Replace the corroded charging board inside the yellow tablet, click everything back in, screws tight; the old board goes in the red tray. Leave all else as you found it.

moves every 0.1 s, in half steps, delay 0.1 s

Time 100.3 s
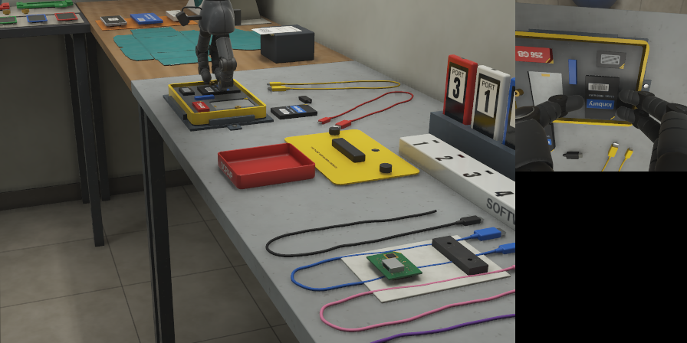C522 R481597615500600500469500595053t500462662i515537664m485537664e486479511

R498506500
hold
R498500500
Rm500501500
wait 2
Rt500505497i500495497m500495497
R496496499
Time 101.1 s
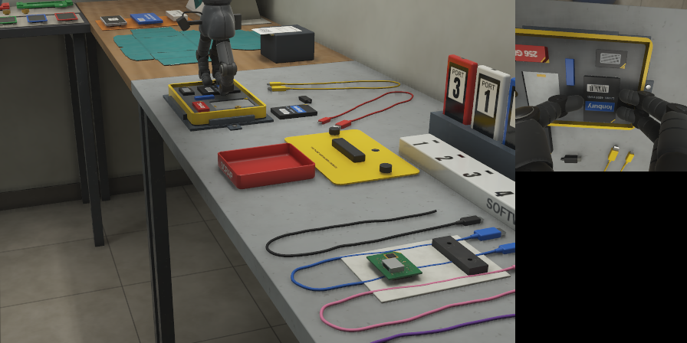C522 R481599616500600500469500595053t500461662i515537664m485537663e486479512

Rt500501499
Rt500502500i500499500m500499500
Rt500502501i500500501
R499498498t500503500i500500499m500499500
Rt500503499i500499499m500499499
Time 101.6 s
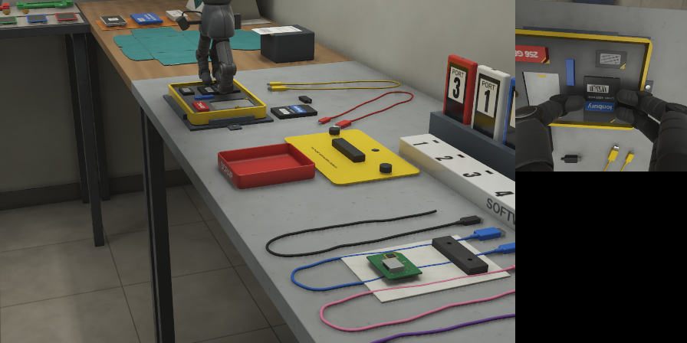C522 R481599616500600500469500595048t500464661i515534661m485534661e486479512

R498498500
hold
Rt500503498i500498499m500498499
R498496500t500504497m500498499
hold
hold
Ri500497499m500497499
R498494500t500505497
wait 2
Rt500506497i500496499m500495499
hold
R498492500t500508496i500495498
R499492498502500500500
Ri500494498m500493498
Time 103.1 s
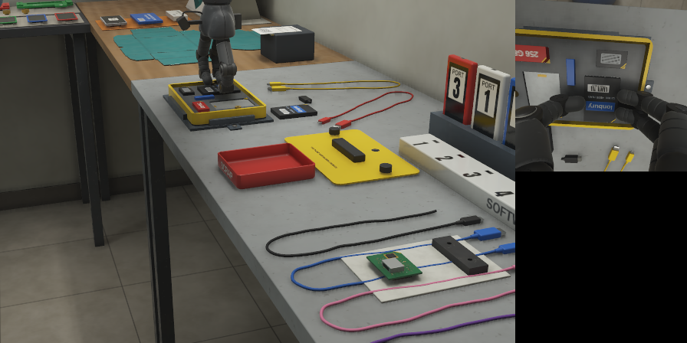C522 R481599615500600500469500595047t500464659i515534661m485534661e486479511

R499498496502500500500
R499498498502500500500t500509496i500492497m500492497
R497496497504500501500
hold
R499496498502500500500t500510496i500491497m500491497
